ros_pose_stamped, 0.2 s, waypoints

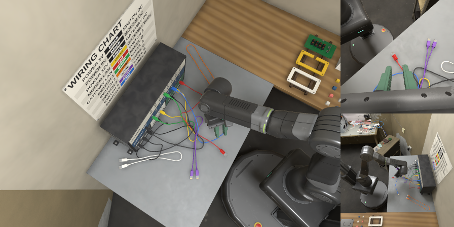R 459 140 913, -47 20 -86, 39 92 0, 23. Base. Camera 436 434 1878, 23 -20 -95, -68 -73 -1
pose: {position: {x: 0.4594, y: 0.1404, z: 0.9127}, orientation: {x: -0.192, y: -0.944, z: -0.055, w: 0.261}}
gripper: {position: 0.0227}
base: {forward: 0.0000, left: 0.0000, turn_left: 0.000}

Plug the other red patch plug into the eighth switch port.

pose: {position: {x: 0.4373, y: 0.1460, z: 0.8806}, orientation: {x: -0.066, y: -0.961, z: -0.019, w: 0.266}}
base: {forward: -0.0001, left: 0.0000, turn_left: 0.000}
